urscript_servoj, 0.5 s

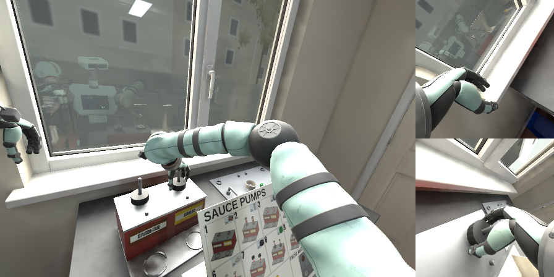R joints 125 48 -120 75 119 -95 140, 648 -252 154, 0 -1 -100, 44 -90 1, 58, tips 13 4 105, 20 75 106, 5 75 105. L joints 114 40 -68 45 111 -86 40, 719 125 296, 0 0 -100, -96 28 0, 34, tips 13 -16 105, 20 -62 105, 5 -63 105. Torso joints 180. Base. Head -32 10. Camera 190 -49 518, 78 -53 -34, -52 -85 11
servoj([2.1759, 0.8373, -2.0871, 1.3154, 2.0734, -1.6599, 2.4397]) # right
rq_move(70) # right
set_thumb([0.013, 0.004, 0.105]) # right
set_index([0.020, 0.075, 0.106]) # right
set_middle([0.005, 0.075, 0.105]) # right
servoj([1.9857, 0.6961, -1.1933, 0.7869, 1.9302, -1.5043, 0.7036]) # left
rq_move(148) # left
set_thumb([0.013, -0.016, 0.105]) # left
set_index([0.020, -0.062, 0.105]) # left
set_middle([0.005, -0.063, 0.105]) # left
set_torso([0.180])
set_base([0.000, 0.000, 0.0000])
set_head([-0.5628, 0.1743])

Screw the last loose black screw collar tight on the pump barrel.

servoj([1.9732, 1.2133, -1.7629, 1.5800, 1.6848, -1.0394, 1.2048]) # right
rq_move(91) # right
set_thumb([0.013, 0.007, 0.105]) # right
set_index([0.020, 0.072, 0.105]) # right
set_middle([0.005, 0.071, 0.105]) # right
servoj([1.9855, 0.6942, -1.1932, 0.7829, 1.9297, -1.5036, 0.7010]) # left
rq_move(147) # left
set_index([0.020, -0.062, 0.106]) # left
set_middle([0.005, -0.062, 0.105]) # left
set_base([0.000, 0.000, -0.0004])
set_head([-0.5616, 0.1746])
